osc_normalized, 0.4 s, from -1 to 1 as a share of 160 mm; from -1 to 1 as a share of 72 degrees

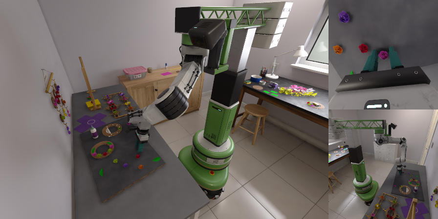R 685 -74 29, 28 -6 -96, -20 -98 0, 34. Base. Camera 945 530 727, -51 -66 -55, -78 62 -2

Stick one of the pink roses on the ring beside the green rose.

[-0.004, 0.002, 0.002, 0.000, 0.000, 0.000, 0.58, 0.000, 0.000, 0.000]
